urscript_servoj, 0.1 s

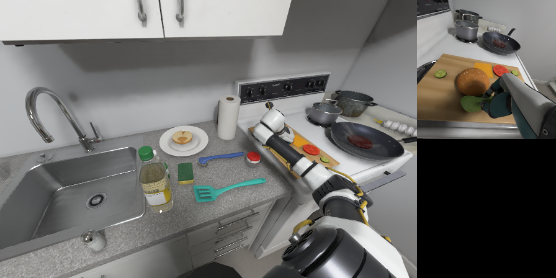R joints 9 62 91 19 -99 122, 387 -679 68, 32 -19 -93, -51 -86 0, 0, tips 16 38 124, 17 54 125, 7 44 70, -10 40 62, -21 39 56. Torso joints 354. Base. Head -33 37. Camera 80 -54 552, 65 -43 -63, -54 -84 1
servoj([0.1589, 1.0780, 1.5884, 0.3269, -1.7304, 2.1345])
rq_move(255)
set_thumb([0.016, 0.038, 0.124])
set_index([0.017, 0.054, 0.125])
set_middle([0.007, 0.044, 0.070])
set_ring([-0.010, 0.040, 0.062])
set_little([-0.021, 0.039, 0.056])
set_torso([0.354])
set_base([0.000, 0.000, 0.0000])
set_head([-0.5758, 0.6456])

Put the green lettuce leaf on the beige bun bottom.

servoj([0.1810, 1.0971, 1.5870, 0.3431, -1.7448, 2.1190])
set_thumb([0.016, 0.042, 0.123])
set_index([0.017, 0.050, 0.124])
set_middle([0.007, 0.044, 0.067])
set_ring([-0.010, 0.040, 0.060])
set_little([-0.021, 0.040, 0.054])
set_base([0.000, 0.000, 0.0001])
